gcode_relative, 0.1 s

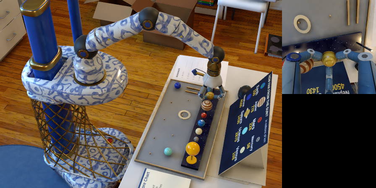R 656 83 98, 0 1 -100, 67 74 1, 37, tips 0 -27 133, 24 13 133, -21 13 132. Camera 782 -1259 1378, -24 68 -69, 95 31 -3

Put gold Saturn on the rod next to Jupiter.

G91 G1 X0.1 Y0.0 Z-2.6 A0.0 B0.0 C0.0 S21.9
